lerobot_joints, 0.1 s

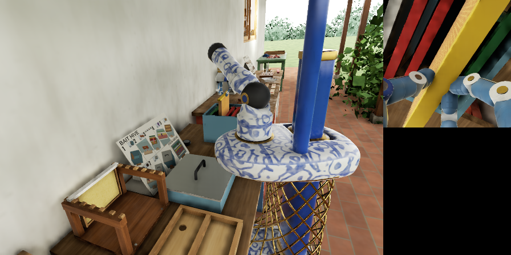R joints 64 59 -50 58 41 80 -81, 97 -596 288, -2 2 -100, 91 -42 -2, 12, tips 0 -23 146, 7 7 142, -6 7 142. Torso joints 594. Base. Camera 310 818 649, 1 -92 -38, -100 2 -8
{"j1.pos": 64.3, "j2.pos": 59.1, "j3.pos": -50.2, "j4.pos": 57.9, "j5.pos": 40.9, "j6.pos": 79.7, "j7.pos": -80.6, "grip.pos": 8, "thumb_x.pos": 0.0, "thumb_y.pos": -22.7, "thumb_z.pos": 146.4, "index_x.pos": 7.3, "index_y.pos": 6.6, "index_z.pos": 142.3, "middle_x.pos": -6.4, "middle_y.pos": 6.7, "middle_z.pos": 142.0, "t1.pos": 594.1, "forward.pos": 0.0, "left.pos": 0.0, "turn_left.pos": 0.0}

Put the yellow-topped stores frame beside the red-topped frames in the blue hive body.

{"j1.pos": 63.9, "j2.pos": 61.6, "j3.pos": -48.2, "j4.pos": 61.6, "j5.pos": 41.9, "j6.pos": 73.8, "j7.pos": -81.8, "grip.pos": 6, "thumb_x.pos": 0.0, "thumb_y.pos": 9.0, "thumb_z.pos": 126.5, "index_x.pos": 5.1, "index_y.pos": -12.6, "index_z.pos": 134.9, "middle_x.pos": -5.2, "middle_y.pos": -12.4, "middle_z.pos": 135.0, "t1.pos": 594.3, "forward.pos": 0.1, "left.pos": 0.0, "turn_left.pos": 0.0}
